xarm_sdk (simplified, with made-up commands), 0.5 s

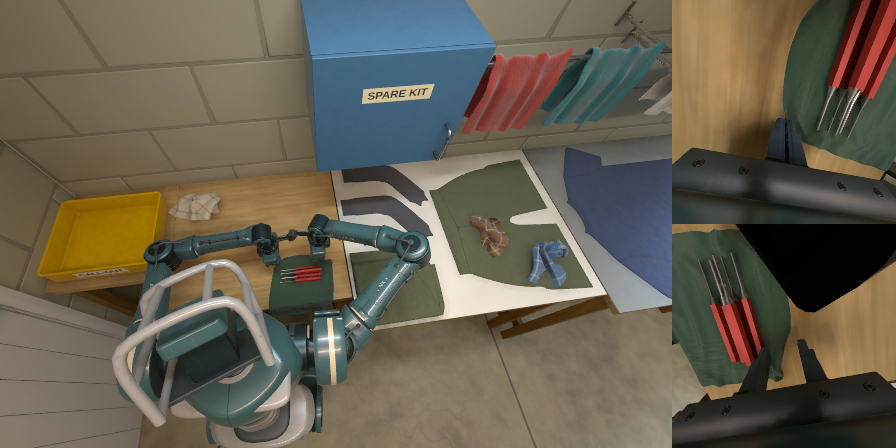R 401 -185 44, 0 11 -99, 100 5 0, 38. L 400 -43 14, 1 -9 -100, -100 -4 0, 2. Base. Camera -56 -201 1080, 49 -6 -87, -9 -100 2
right.set_servo_cartesian([400.6, -184.5, 44.3, 179.8, -6.4, 92.6])
right.set_gripper_position(291)
left.set_servo_cartesian([399.9, -42.7, 14.3, -179.8, -5.4, -87.6])
left.set_gripper_position(13)
base.move(0.0, 0.0, 0.0)

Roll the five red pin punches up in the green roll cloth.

right.set_servo_cartesian([399.6, -177.8, 19.4, 179.7, -3.3, 92.7])
left.set_servo_cartesian([399.7, -42.4, 12.2, -179.9, -5.3, -87.6])
left.set_gripper_position(0)
